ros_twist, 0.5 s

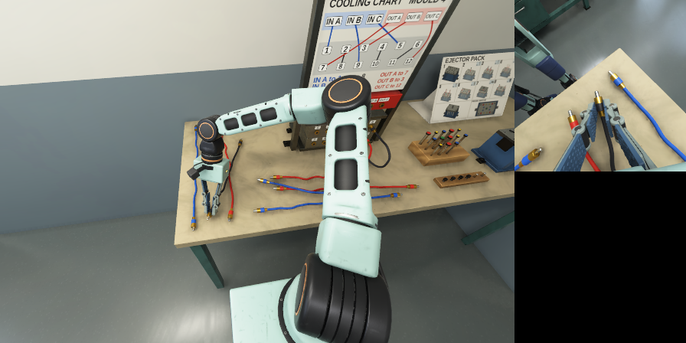R 389 219 44, -37 18 -91, 41 91 1, 15. Base. Head -9 50. Camera -3 123 690, 63 -10 -77, -16 -99 0

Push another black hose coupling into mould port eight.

twist: {linear: {x: -0.061, y: -0.087, z: 0.047}, angular: {x: 0.00, y: 0.01, z: -0.54}}
gripper: {position: 0.000}
cmd_vel: {linear: {x: 0.000, y: 0.000}, angular: {z: 0.000}}
head: {pan: 0.00, tilt: 0.00}
